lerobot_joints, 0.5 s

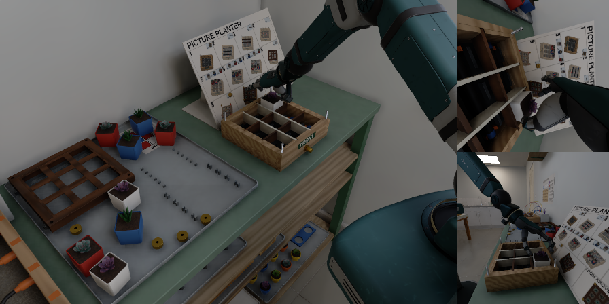R joints 2 58 80 -2 -48, 768 -36 103, 25 -45 -86, 82 57 -6, 85, tips 15 29 124, 27 143 97, 4 115 124. Torso joints 701. Base. Camera -133 456 730, 72 -26 -65, -34 -94 -1
{"j1.pos": 1.7, "j2.pos": 57.6, "j3.pos": 80.4, "j4.pos": -2.0, "j5.pos": -47.8, "grip.pos": 88, "thumb_x.pos": 15.3, "thumb_y.pos": 29.4, "thumb_z.pos": 124.3, "index_x.pos": 26.9, "index_y.pos": 143.4, "index_z.pos": 96.9, "middle_x.pos": 3.7, "middle_y.pos": 115.3, "middle_z.pos": 123.7, "t1.pos": 701.3, "forward.pos": 0.0, "left.pos": 0.0, "turn_left.pos": 0.0}

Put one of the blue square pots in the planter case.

{"j1.pos": -7.7, "j2.pos": 54.4, "j3.pos": 82.9, "j4.pos": -1.1, "j5.pos": -47.7, "grip.pos": 90, "thumb_x.pos": 15.3, "thumb_y.pos": 27.9, "thumb_z.pos": 124.3, "index_x.pos": 26.7, "index_y.pos": 143.6, "index_z.pos": 96.7, "middle_x.pos": 3.7, "middle_y.pos": 115.6, "middle_z.pos": 123.2, "t1.pos": 701.3, "forward.pos": 0.0, "left.pos": 0.0, "turn_left.pos": 0.0}
